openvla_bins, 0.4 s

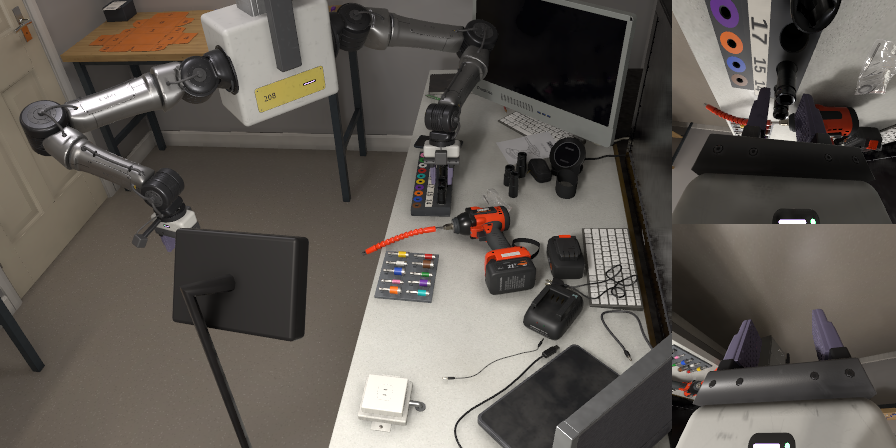R -368 55 1485, 12 77 62, -89 -20 42, 64. L 295 -128 1708, 8 89 44, 97 3 -23, 33. Base. Camera 1091, -12 -77 -62

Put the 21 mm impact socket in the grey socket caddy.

128 128 128 128 128 128 173 124 104 109 128 128 128 91 128 128 128
